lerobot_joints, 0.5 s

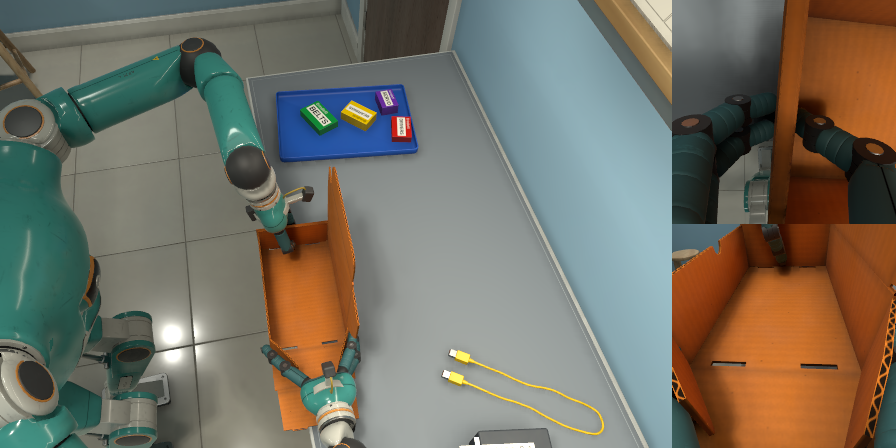R joints 56 60 -13 89 132 -74 15, 528 -168 25, -3 97 -25, 100 3 1, 126, tips 0 -86 140, 12 70 148, -12 66 145. L joints 117 52 -70 109 -99 90 -6, 520 46 26, 24 -3 -97, -1 -100 3, 6, tips 0 11 144, 12 -12 145, -12 -13 145. Torso joints 313. Base. Camera 466 -568 991, 13 54 -83, 98 -21 1
{"right_j1.pos": 55.8, "right_j2.pos": 60.1, "right_j3.pos": -13.0, "right_j4.pos": 89.1, "right_j5.pos": 131.6, "right_j6.pos": -73.8, "right_j7.pos": 14.7, "right_grip.pos": 100, "right_thumb_x.pos": 0.0, "right_thumb_y.pos": -85.9, "right_thumb_z.pos": 140.2, "right_index_x.pos": 11.5, "right_index_y.pos": 69.8, "right_index_z.pos": 148.4, "right_middle_x.pos": -11.5, "right_middle_y.pos": 66.3, "right_middle_z.pos": 145.4, "left_j1.pos": 117.2, "left_j2.pos": 51.5, "left_j3.pos": -70.2, "left_j4.pos": 109.3, "left_j5.pos": -99.0, "left_j6.pos": 90.0, "left_j7.pos": -6.3, "left_grip.pos": 5, "left_thumb_x.pos": 0.0, "left_thumb_y.pos": 10.5, "left_thumb_z.pos": 143.6, "left_index_x.pos": 11.5, "left_index_y.pos": -12.3, "left_index_z.pos": 145.2, "left_middle_x.pos": -11.5, "left_middle_y.pos": -13.5, "left_middle_z.pos": 144.7, "t1.pos": 313.4, "forward.pos": 0.0, "left.pos": 0.0, "turn_left.pos": 0.0}

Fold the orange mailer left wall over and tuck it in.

{"right_j1.pos": 55.7, "right_j2.pos": 60.1, "right_j3.pos": -13.1, "right_j4.pos": 89.3, "right_j5.pos": 131.6, "right_j6.pos": -73.4, "right_j7.pos": 15.0, "right_grip.pos": 96, "right_thumb_x.pos": 0.0, "right_thumb_y.pos": -68.3, "right_thumb_z.pos": 148.3, "right_index_x.pos": 11.5, "right_index_y.pos": 64.1, "right_index_z.pos": 150.4, "right_middle_x.pos": -11.5, "right_middle_y.pos": 44.3, "right_middle_z.pos": 148.3, "left_j1.pos": 117.1, "left_j2.pos": 53.1, "left_j3.pos": -70.1, "left_j4.pos": 109.9, "left_j5.pos": -98.4, "left_j6.pos": 86.2, "left_j7.pos": -8.0, "left_grip.pos": 15, "left_thumb_x.pos": 0.0, "left_thumb_y.pos": 18.5, "left_thumb_z.pos": 144.2, "left_index_x.pos": 11.5, "left_index_y.pos": -19.3, "left_index_z.pos": 146.0, "left_middle_x.pos": -11.5, "left_middle_y.pos": -20.4, "left_middle_z.pos": 145.5, "t1.pos": 313.4, "forward.pos": 0.0, "left.pos": -0.2, "turn_left.pos": 0.0}
